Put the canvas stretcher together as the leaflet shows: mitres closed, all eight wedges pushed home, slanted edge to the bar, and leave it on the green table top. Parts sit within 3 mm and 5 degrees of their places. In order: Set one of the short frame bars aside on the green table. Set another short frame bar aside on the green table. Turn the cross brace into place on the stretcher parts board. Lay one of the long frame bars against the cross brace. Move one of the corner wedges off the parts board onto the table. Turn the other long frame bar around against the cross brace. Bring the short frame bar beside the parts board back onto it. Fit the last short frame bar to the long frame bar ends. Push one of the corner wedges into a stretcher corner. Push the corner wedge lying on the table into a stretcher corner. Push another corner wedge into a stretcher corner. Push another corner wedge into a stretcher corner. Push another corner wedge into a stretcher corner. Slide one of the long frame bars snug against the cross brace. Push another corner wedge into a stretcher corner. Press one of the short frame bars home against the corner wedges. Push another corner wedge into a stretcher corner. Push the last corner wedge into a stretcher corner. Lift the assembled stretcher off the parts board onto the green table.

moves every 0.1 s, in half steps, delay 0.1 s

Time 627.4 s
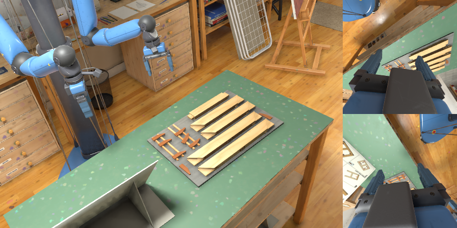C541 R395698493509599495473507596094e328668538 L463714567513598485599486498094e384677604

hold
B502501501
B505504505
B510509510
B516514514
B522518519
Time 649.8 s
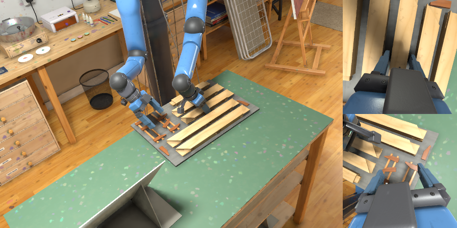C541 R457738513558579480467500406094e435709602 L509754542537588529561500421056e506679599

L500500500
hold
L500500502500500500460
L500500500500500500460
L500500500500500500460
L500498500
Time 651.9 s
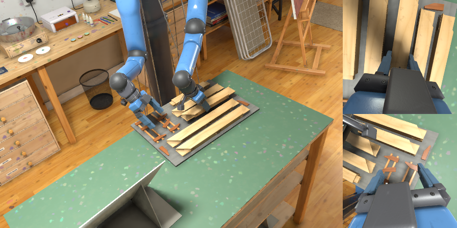C541 R457738513558579480467500406094e435709602 L510748541538589526558499418045e508683602

L622496496502580498500
L622498492500584498500
L620500490498586498500
L618500489498584498500
L616498491500584498500
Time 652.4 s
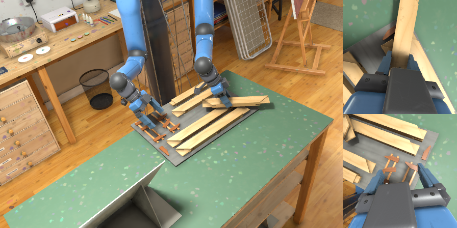C541 R457738513558579480467500406094e435709602 L541746539545589494487500401045e520698622

L612498491500584498500
L608498492498580498500
L604498494498578498500
L601498495498576498500
L600498495500576498500
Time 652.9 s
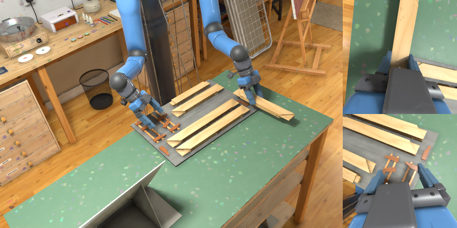C541 R457738513558579480467500406094e435709602 L572746537528589463420500440045e532703635

L599500497500576498500
L599498499500576498500
L594498502500572498500
L585502501500566500500
L574508502500560500500
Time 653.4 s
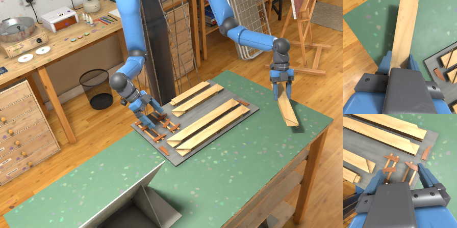C541 R457738513558579480467500406094e435709602 L599746536496589454400500508045e553695627

L548528502498538498500
L518552502500514498500
L502550502500504498500
L498530502
L498516502
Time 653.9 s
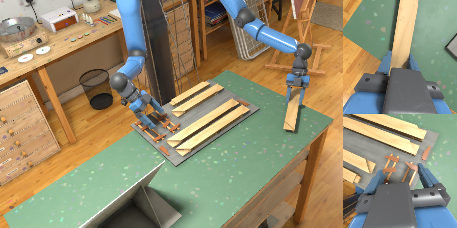C541 R457738513558579480467500406094e435709602 L610755536482588457407500538045e567682618

hold
hold
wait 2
L500502502500500500510
hold
hold
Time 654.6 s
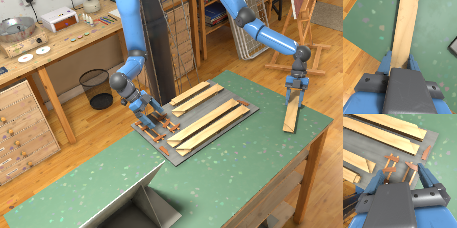C541 R457738513558579480467500406094e435709602 L610757537482588457407500538045e568682618

hold
hold
hold
hold
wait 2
R532504532499480510462 L503462504
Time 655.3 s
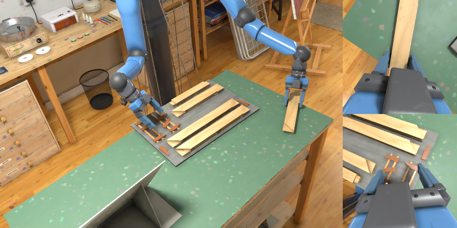C541 R457738513558579480467500406094e435709602 L610757537482588457407500538055e568682618

R562508565496458518500 L502428512500502500500
R572508578496450518500 L489422521497514496500
R570508578498450516500 L470430526491532491500
R571508576500448514500 L451440532485550488500
R571508574501448510500 L437450534482562483500
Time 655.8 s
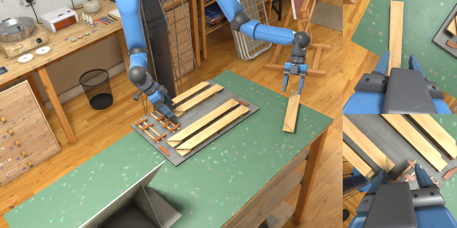C541 R474740530550587499507495400071e435709607 L606740542480587456415507553055e563689624

R571508574503448506500 L429456533480566481500
R569508576505446505500 L427456535478568481500
R569512574506448501500 L429456537474568482500
R564516567504452499500 L431456537472566482500
R537510539504472499500 L431456535472564480500
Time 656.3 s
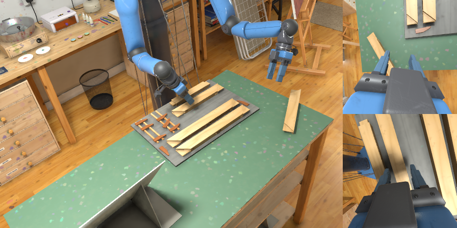C541 R493743551539589524554499416056e434709606 L587727551467582454464534587055e554698633

R513502512502490498500 L433458533472560482500
L457474521481538489500
hold
R500500500 L498498500
hold
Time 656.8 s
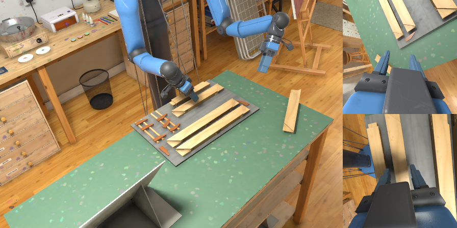C541 R496744554537588529561500421056e434709604 L576720557460579453500551586055e548701639

hold
hold
hold
hold
hold
